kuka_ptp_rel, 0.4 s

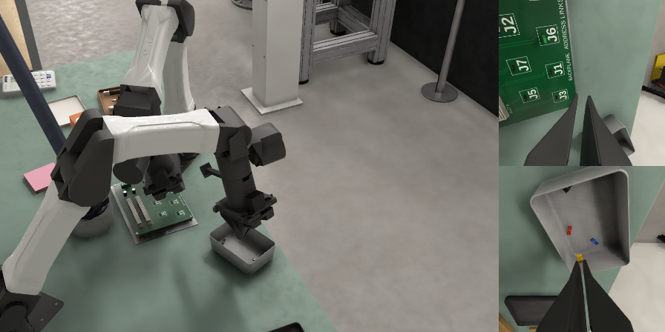R joints 52 37 65 72 108 73, 341 45 72, 30 -11 -95, 37 93 1, 5. L joints 74 1 118 67 110 20, 159 119 70, 31 19 -93, 77 53 36, 10. Camera 720 -691 916, -34 70 -63, 90 44 0

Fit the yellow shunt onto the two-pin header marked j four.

R: PTP_REL {A1 -3.85, A2 0.84, A3 -1.03, A4 1.88, A5 -23.49, A6 -19.11}
R: GRIP(1.9)
L: PTP_REL {A1 6.70, A2 17.06, A3 -12.68, A4 3.48, A5 23.56, A6 -13.11}
